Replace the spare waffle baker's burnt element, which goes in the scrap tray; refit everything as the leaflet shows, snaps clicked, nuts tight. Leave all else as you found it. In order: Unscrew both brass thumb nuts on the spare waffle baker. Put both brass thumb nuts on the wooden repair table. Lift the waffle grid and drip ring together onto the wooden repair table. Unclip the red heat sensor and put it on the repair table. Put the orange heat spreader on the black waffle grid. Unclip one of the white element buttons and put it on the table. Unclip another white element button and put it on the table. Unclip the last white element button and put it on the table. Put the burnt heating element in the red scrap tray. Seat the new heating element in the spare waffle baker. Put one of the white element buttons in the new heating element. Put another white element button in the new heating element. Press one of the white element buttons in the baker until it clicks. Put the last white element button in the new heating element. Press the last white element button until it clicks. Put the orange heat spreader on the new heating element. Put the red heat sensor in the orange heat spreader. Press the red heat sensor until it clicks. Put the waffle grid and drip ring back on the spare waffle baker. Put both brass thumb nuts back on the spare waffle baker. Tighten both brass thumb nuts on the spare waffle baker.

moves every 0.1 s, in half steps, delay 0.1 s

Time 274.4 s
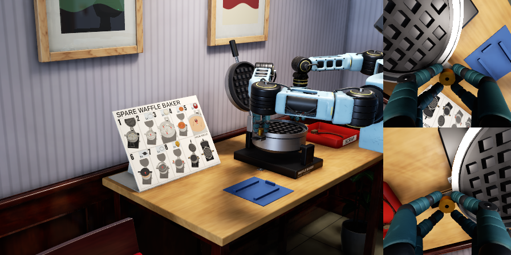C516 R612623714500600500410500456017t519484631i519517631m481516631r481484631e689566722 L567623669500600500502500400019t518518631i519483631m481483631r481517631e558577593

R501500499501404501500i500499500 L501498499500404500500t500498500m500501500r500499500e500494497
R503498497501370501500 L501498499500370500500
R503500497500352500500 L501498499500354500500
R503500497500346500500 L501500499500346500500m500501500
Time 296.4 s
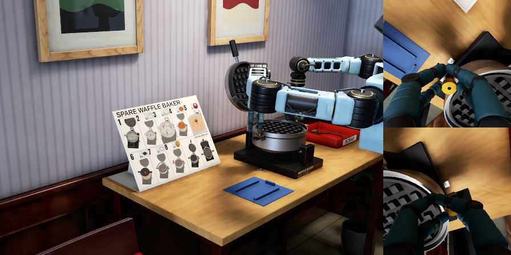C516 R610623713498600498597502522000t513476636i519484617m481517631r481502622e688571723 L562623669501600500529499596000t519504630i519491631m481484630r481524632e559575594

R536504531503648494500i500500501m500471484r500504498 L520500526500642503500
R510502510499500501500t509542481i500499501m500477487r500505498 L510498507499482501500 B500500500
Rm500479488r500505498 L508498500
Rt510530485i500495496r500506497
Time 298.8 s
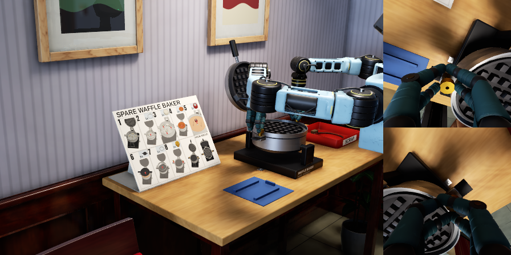C516 R610623713497600497600503504000t509493633i519493622m481508629r481500622e688571723 L562623670501600500539500592000t519504630i519491630m481481631r481520631e559575594

Rt510528484i500485492m500477485r500511495
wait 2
R501494499t509528484 L501498499500496500500
R503488497t508522487i500494497m500484490r500504499 L501498499500500500500
R503482497t509504495i500514505m500501498r500489505 L504498504500534500500
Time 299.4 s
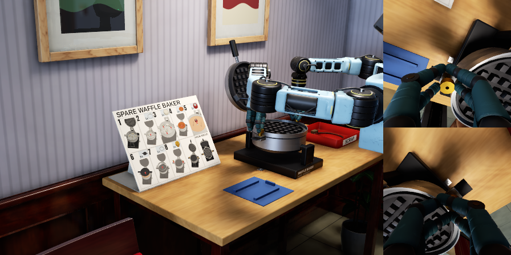C516 R610623713497600497600503504000t509492633i519492623m481508629r481500623e688571723 L562623670501600500538500593000t519504630i519491630m481481631r481520631e559575594

R501478499500494500500t508488498i500530508m500514501r500477508 L510500510501578501500
R501482501501474499500t508484499i500532509m500516502r500476508 L514500514501614501500
R499490507503450500500 L517500514501632501500
R498496510504422499500t502492500 L520500512500638500500
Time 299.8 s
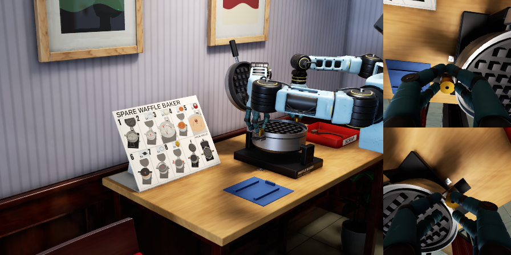C516 R610620713498600497599502514025t517478631i519520630m481521631r481479630e687570723 L564623672500600500576500565000t519504630i519491630m481481631r481520631e560575596

R497500511504404499500 L523498509500640500500
R494500511504396499500e486496494 L523498503500642500500
R494500511506400500500e487498496 L524498499500642500500
R497500508506418500500 L524500493500642500500
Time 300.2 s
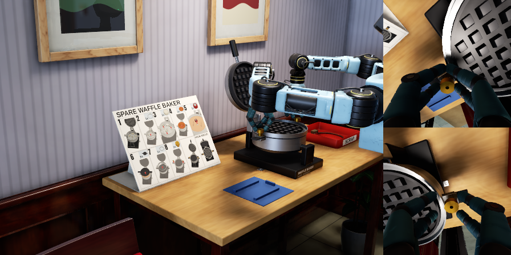C516 R609620716500600498579501561032t518476631i519524631m481524631r481476631e686570722 L567623673500600500600500496000t519504630i519491630m481481631r481520631e560576598

R499500507503440500500 L523500489501642499500
R500506503503464500500 L520500486501642499500
R500510500 L517498483500642500500e496498487
R501514499 L514498480500642500500e496496487
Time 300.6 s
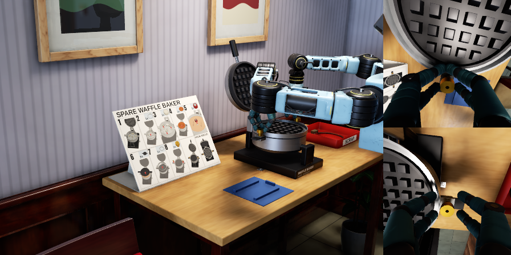C516 R609621717500600500560500580032t518476631i519524631m481524631r481476631e685571722 L570623672500600500571500429000t519504630i519491630m481481631r481520631e560576596

R501516499500498500500 L512498480500638500500
R501512499 L507500482499618499500
L504498484499594499500
L503500489500560500500
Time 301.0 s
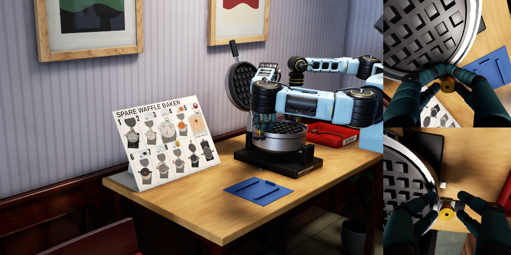C516 R609623717500600500560500580032t518476631i519524631m481524631r481476631e685572722 L571623669500600500512500401000t519504630i519491630m481481631r481520631e559576594

hold
hold
hold
hold
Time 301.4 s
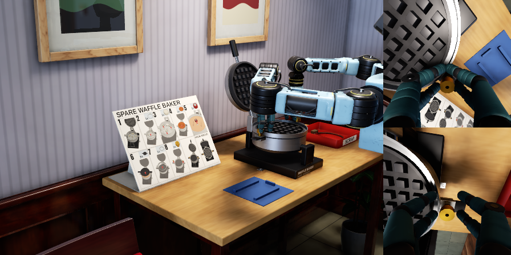C516 R609623717500600500560500580032t518476631i519524631m481524631r481476631e685572722 L572623669500600500498500400000t519504630i519491630m481481631r481520631e559576593

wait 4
R501500499t500505500i500495500m500495500r500505500
R503502497500502500500
Rt500505500i500495500m500495500
Rt500505500i500495500m500495500r500505500
R504500501500516500500t500505500i500495500m500500499r500499500
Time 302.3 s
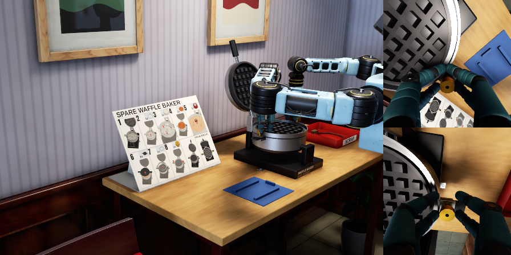C516 R609624717500600500560500580023t518481631i519520631m481521631r481479631e685572722 L572623669500600500498500400000t519504630i519491630m481481631r481520631e559576593

R506500503500532500500t500505500i500495500m500500499r500499500
R507500504500546500500t500505500i500495500
R507500504500552500500t500505500i500495500 L501498499
R508498503500554500500t500505500i500495500m500501500
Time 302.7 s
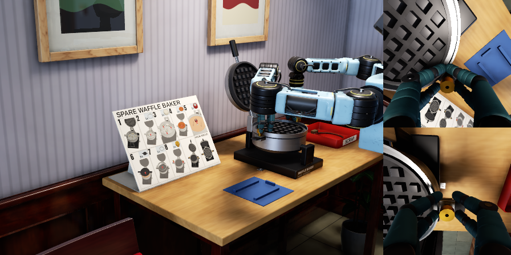C516 R609624717500600500572500569011t518487631i519514631m481521631r481478631e686572723 L572623669500600500498500400000t519504630i519491630m481481631r481520631e559576593

R508498503500556500500t500505500i500495500
R510498504500556500500t500505500i500495500
R511498503500556500500t500505500i500495500
R510500502500556500500i500495500
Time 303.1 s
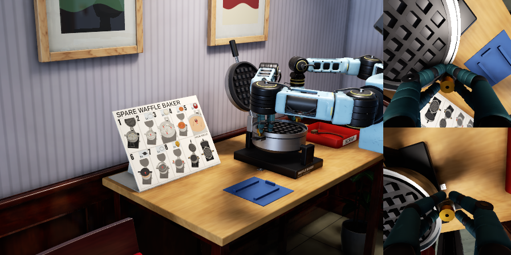C516 R610624718500600500589500545000t518493631i519509631m481521631r481478631e687572723 L572623669500600500498500400000t519504630i519491630m481481631r481520631e559576593

R510500502500554500500t500502499i500496499m500497500r500505499
R510500502500554500500t500509495i500486493m500486496r500516495
R511498500500554500500t500504498i500494497m500494499r500507498
R511498500500556500500i500495498
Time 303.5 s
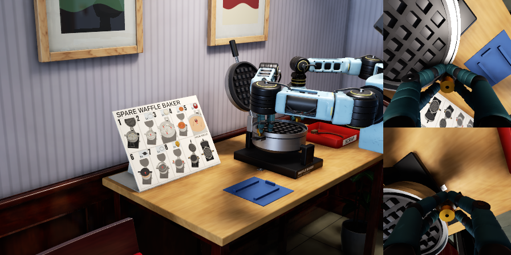C516 R612624718500600500598500518000t518495630i519507631m481520631r481480631e689572723 L572623669500600500498500400000t519504630i519491630m481481631r481520631e559576593

R510498499500556500500e506490500
R511498497500556500500i500495498e503490500
R511498497500556500500t500502499i500496498r500506499
R511498497500556500500
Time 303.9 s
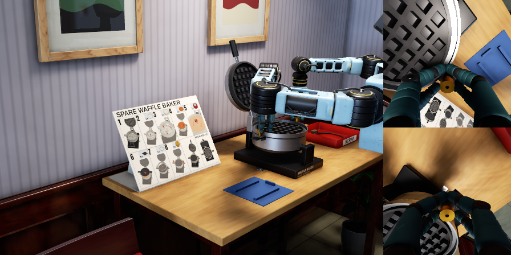C516 R613624718500600500599500488000t518495631i519507631m481520631r481480631e690570724 L572623669500600500498500400000t519504630i519491630m481481631r481520631e559576593

R511498497500556500500
R510498496500556500500
R510498496499554499500
R509498494499554499500
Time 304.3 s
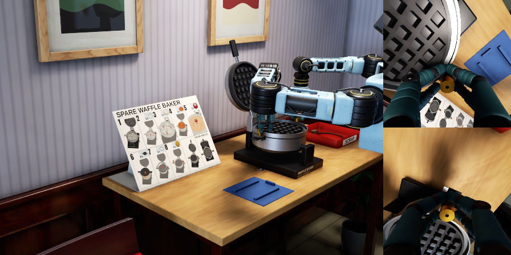C516 R614624718500600500591500459000t518494631i519507631m481520631r481480631e692570724 L572623669500600500498500400000t519504630i519491630m481481631r481520631e559576593

R510498493500556500500
R510500493500556500500
R509500492500556500500
R509500492500556500500
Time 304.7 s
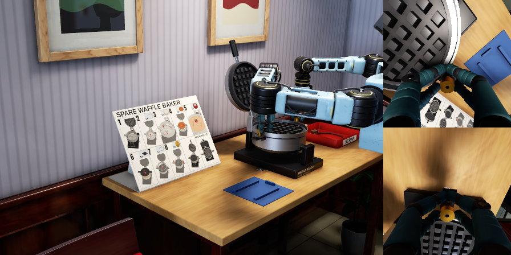C516 R616624717500600500575500434000t518494631i519507631m481520631r481480631e693570724 L572623669500600500498500400000t519504630i519491630m481481631r481520631e559576593

R507498490500556500500m500496499
R507498490500556500500
R507498490500554500500
R504498490499554499500
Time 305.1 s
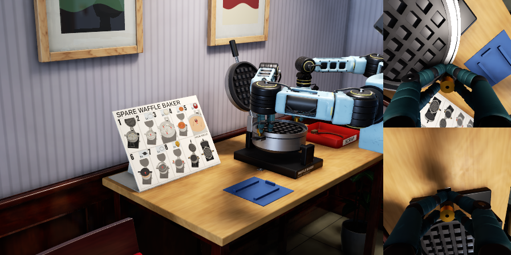C516 R617624716500600500553500415000t518494631i519507631m481519631r481481631e693570724 L572623669500600500498500400000t519504630i519491630m481481631r481520631e559576593

R504498490499554499500 Lt500497499i500504499
R504498490499556499500t500502499
R504500490500556500500i500497498 Lt500498499
R503500489500556500500
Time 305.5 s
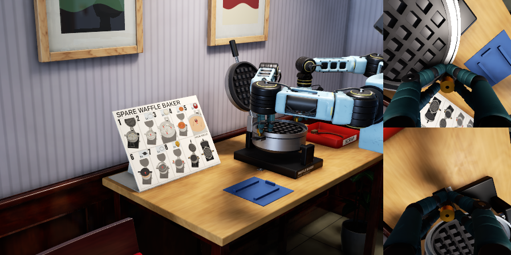C516 R617624715500600500526500403000t518494631i519507631m481520631r481481631e693570724 L572623669500600500498500400000t519504630i519491631m481481631r481520631e559576593

R503500489500556500500
R503498489500556500500e494488497 Li500503498
R502498490500556500500e494488497
R500498489500556500500e496494499
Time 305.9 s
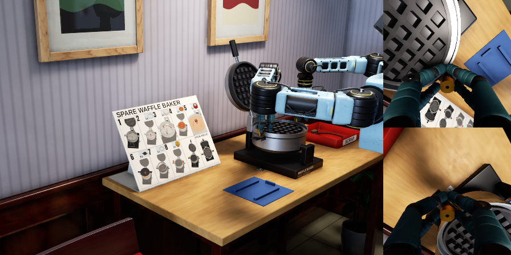C516 R617624714500600500497500400000t518495631i519508631m481520631r481481631e694568724 L572623669500600500498500400000t519504630i519491631m481481631r481520631e559576593

R500498489500556500500e493498499
R499500490500556500500e493498499
R499500490500556500500
R499500490500556500500
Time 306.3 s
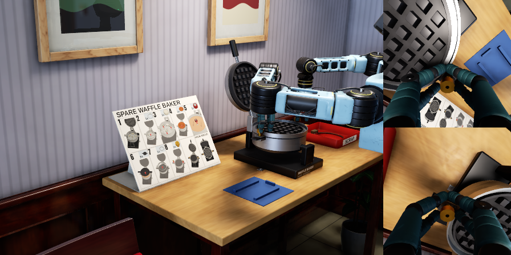C516 R617624712500600500467500405000t518495631i519508631m481520631r481481631e693568724 L572623669500600500498500400000t519504630i519491630m481481631r481520631e559576593

R497498491500556500500
R497498491500554500500
R497498491500552500500
R497500494500538500500
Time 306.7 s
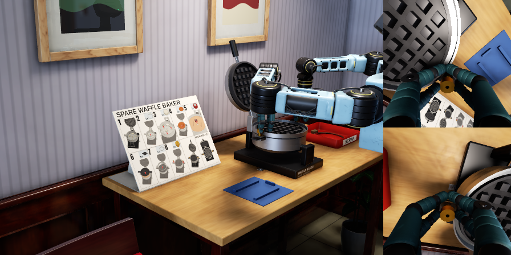C516 R617624711500600500441500419000t518495631i519508631m481520631r481481631e692567724 L572623669500600500498500400000t519504630i519491630m481481631r481520631e559576593

R499500496500524500500
hold
hold
hold
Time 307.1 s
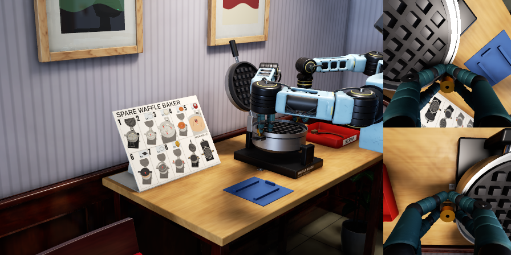C516 R616624710500600500431500428000t518495631i519508631m481521631r481481631e692567723 L572623669500600500498500400000t519504630i519491630m481481631r481520631e559576593

hold
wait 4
Rt500497500i500500499m500498499r500502499 Lt500501500i500501499m500503499r500496499
R500498500500498500500t500484502i500514502m500506500r500493500 Lt500509501i500494501m500499500r500500499
Rt500471501i500528501m500515500r500484500 Lt500518501i500486501m500496500r500503500
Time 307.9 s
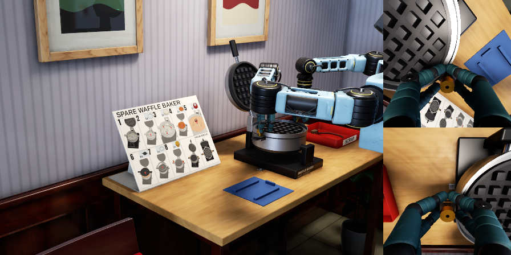C516 R616624710500600500431500428003t518491631i519509631m481522631r481480631e692567723 L572623669500600500498500400000t519506631i519490630m481481631r481520631e559576593

R500498500500500500500t500470500i500530501m500516500r500482500 L501500499500502500500t500518500i500485501m500495500r500504500
Rm500513500 Lt500513500m500495500r500504501
R503496497i500511499 L501498499500498500500m500497500
R503478497t500498500 L501498499500486500500t500502500
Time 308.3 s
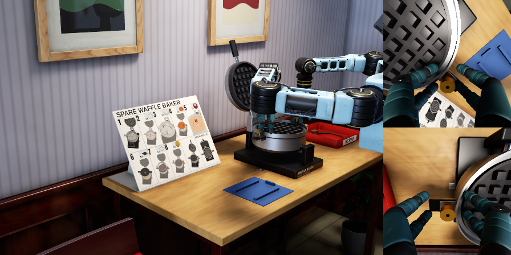C516 R616624711501600500431500428060t518462631i519537632m481537631r481463631e692567723 L572623669500600500498500400031t519524631i519476631m481476631r481524631e559576593

R506456497 L501498501500470500500
R527436496i500500499 L500500506500446500500
R555428491i500499500 L498500510500424500500
R592428488 L498500513500410500500
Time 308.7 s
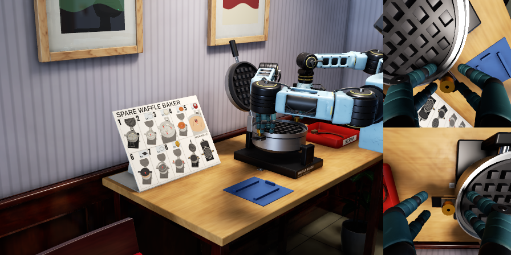C516 R619616710500600500431500428061t518462631i519538631m481538631r481462631e695564723 L571623670500600500520500402033t519525631i519476631m481475631r481525631e559576594

R620434486 L497498514500402500500
R639440485 L496498513500400500500
R642446482 L491498511500402500500
R625454484 L491500508500416500500
